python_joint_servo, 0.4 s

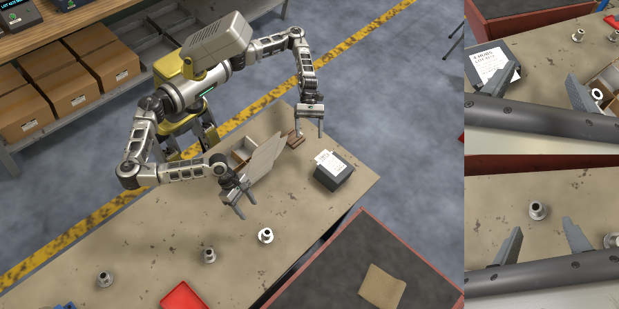R joints 96 55 -84 106 -110 69 44, 557 -214 160, 63 13 -76, 20 -98 0, 62. L joints 99 76 -95 119 -85 29 -2, 500 196 173, 64 -62 -46, -69 -72 0, 78. Torso joints 342. Base. Camera 904 -787 1429, -35 45 -82, 71 70 8
right.servo_j([1.678, 0.954, -1.461, 1.859, -1.925, 1.212, 0.765])
right.gripper.move(0.062)
left.servo_j([1.720, 1.321, -1.657, 2.071, -1.480, 0.510, -0.038])
left.gripper.move(0.078)
torso.move(0.342)
base.move(0.000, 0.000, 0.000)

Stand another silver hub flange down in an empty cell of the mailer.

right.servo_j([1.582, 0.809, -1.537, 1.641, -1.972, 1.025, 0.660])
